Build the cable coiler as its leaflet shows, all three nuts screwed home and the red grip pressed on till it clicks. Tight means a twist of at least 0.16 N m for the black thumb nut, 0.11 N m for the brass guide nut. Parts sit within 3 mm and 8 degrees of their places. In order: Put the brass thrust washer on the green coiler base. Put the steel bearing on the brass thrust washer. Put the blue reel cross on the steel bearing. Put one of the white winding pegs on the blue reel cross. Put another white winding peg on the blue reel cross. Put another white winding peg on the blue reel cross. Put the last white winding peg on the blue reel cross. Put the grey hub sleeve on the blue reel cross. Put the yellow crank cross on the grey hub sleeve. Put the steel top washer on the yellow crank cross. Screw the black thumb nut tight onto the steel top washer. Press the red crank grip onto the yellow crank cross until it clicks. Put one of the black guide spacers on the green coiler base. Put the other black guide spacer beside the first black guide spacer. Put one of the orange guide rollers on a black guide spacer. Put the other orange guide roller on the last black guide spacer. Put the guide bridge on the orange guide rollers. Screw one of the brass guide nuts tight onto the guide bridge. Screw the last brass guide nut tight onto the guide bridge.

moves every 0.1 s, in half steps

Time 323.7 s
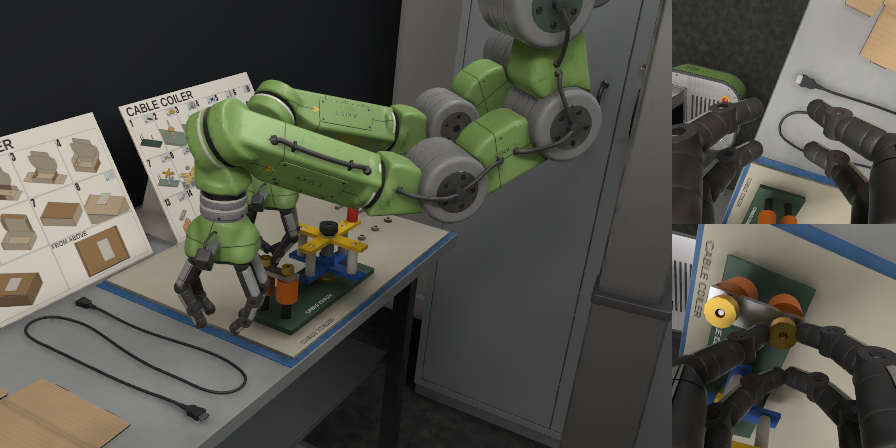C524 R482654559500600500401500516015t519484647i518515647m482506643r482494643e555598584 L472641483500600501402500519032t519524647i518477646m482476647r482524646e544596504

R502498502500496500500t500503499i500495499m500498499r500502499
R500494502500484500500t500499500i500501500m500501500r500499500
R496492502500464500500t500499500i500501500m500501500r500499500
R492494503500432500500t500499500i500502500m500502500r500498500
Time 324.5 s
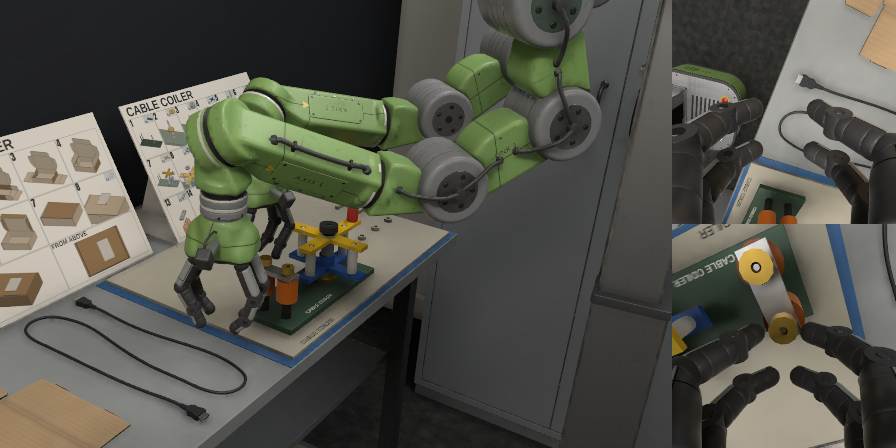C524 R477653558500600500428500430027t519478647i518521647m482514645r482486645e551594583 L472641483500600501402500519032t519524647i518477646m482476647r482524646e544596504

R494498485498386500500m500507502r500493502
R498498484498388502500t500501500
R502498484500388502500r500497501
R506498483500386500500m500501500
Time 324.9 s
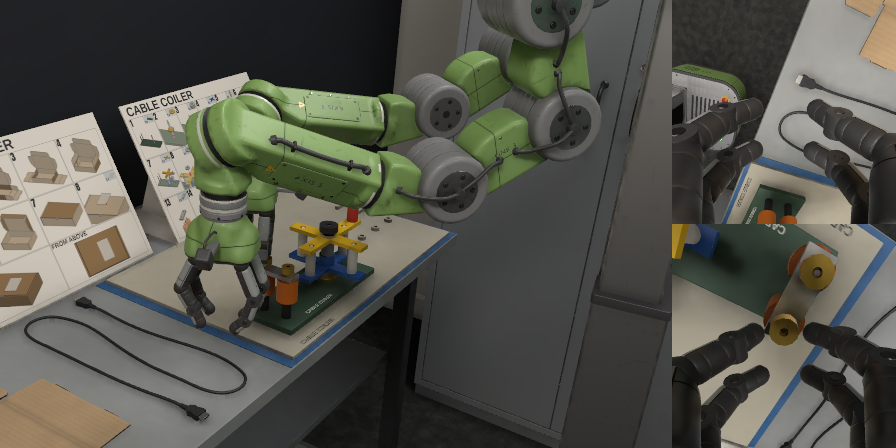C524 R476653554500600500506500400028t519478647i518522646m482520646r482480646e549591581 L472641483500600501402500519032t519524647i518477646m482476647r482524646e544596504

R508498483500386500500m500501500
R512498484500388502500
R517498488500388500500
R519502494500386500500
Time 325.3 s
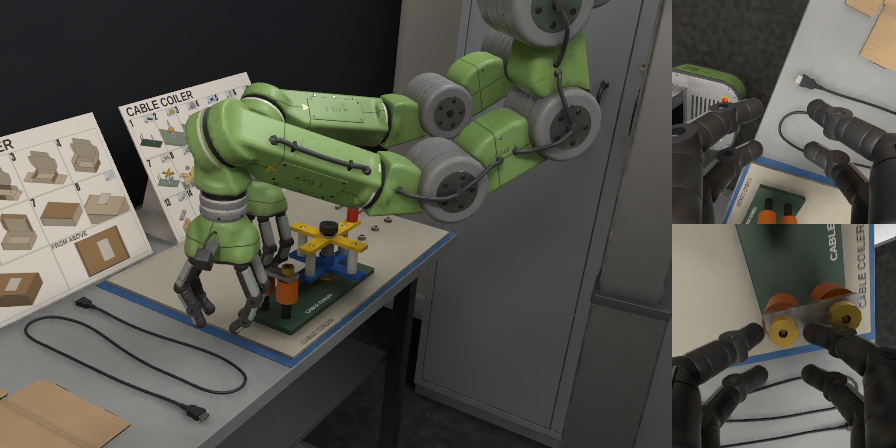C524 R478653550500600500580500440028t519478647i518522646m482521646r482479647e550591579 L472641483500600501402500519032t519524647i518477646m482476647r482524646e544596504

R518504498500394500500
R512502499500436500500
R506500501500478500500
hold
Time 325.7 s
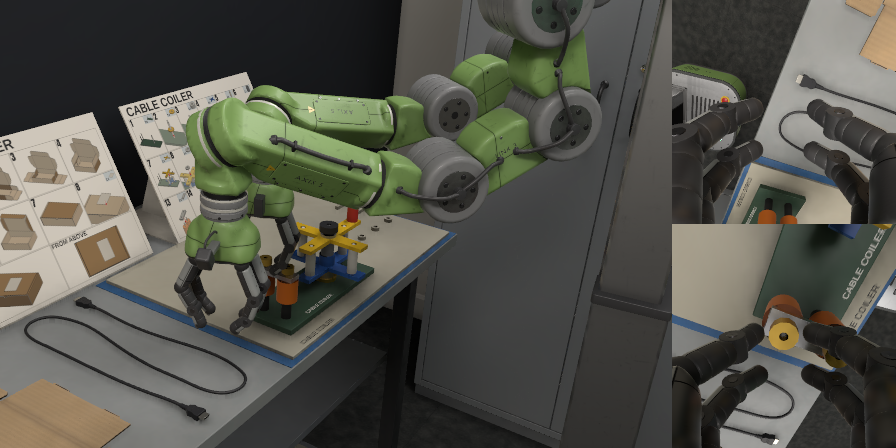C524 R480654550500600500599500487028t519478647i518522646m482521646r482479647e552591579 L472641483500600501402500519032t519524647i518477646m482476647r482524646e544596504

hold
R502496500t500503500i500498500m500498500r500503500
Rt500506500i500493500m500492500r500509500
Ri500489500m500490500r500505500
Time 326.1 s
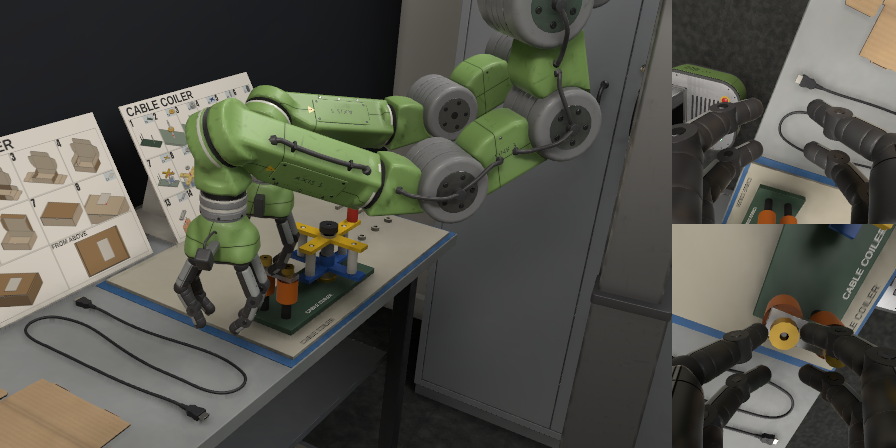C524 R480654550500600500599500487020t519483647i518518646m482517647r482483647e552591579 L472641483500600501402500519032t519524647i518477646m482476647r482524646e544596504

Rt500506500m500495500r500505500
Rt500501500i500501500m500496500r500505500
R502498502500502500500t500505498i500494497m500496498r500507498
Rt500510496i500488495m500490496r500512495
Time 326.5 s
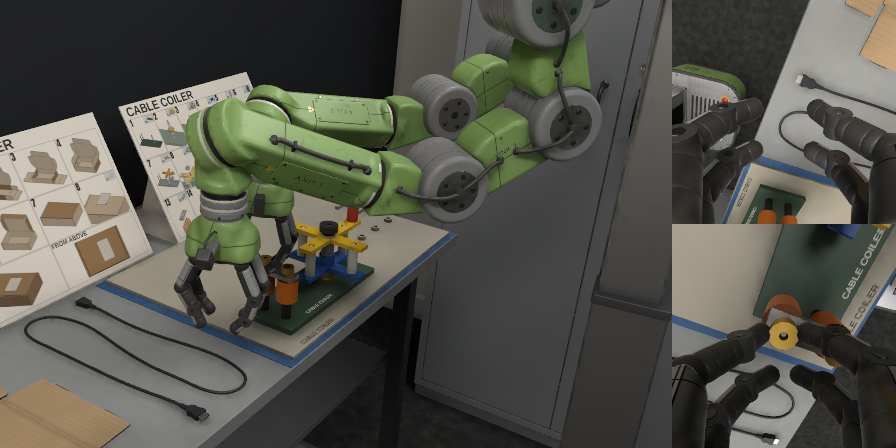C524 R480654550500600500599500486017t519484647i518517646m482511646r482490646e552591579 L472641483500600501402500519032t519524647i518477646m482476647r482524646e544596504

R502500502500504500500t500513494i500483493m500486493r500514493
R500498502500516502500i500483493m500489495
R498498502500534502500t500512495i500482493m500491496r500509496
R493498505500568500500
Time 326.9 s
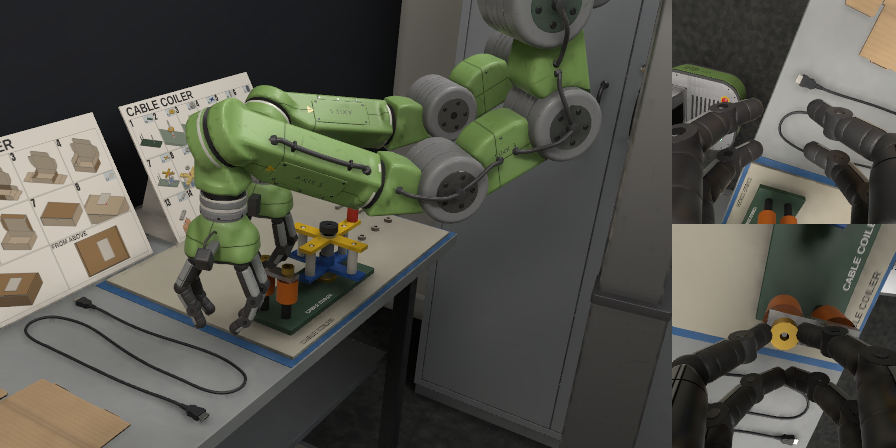C524 R479654550500600500594500466015t519485646i518516646m482506643r482495643e552591579 L472641483500600501402500519032t519524647i518477646m482476647r482524646e544596504

R489498507498598500500
R489498511500610500500
R490498513500612500500
R494498517500614500500
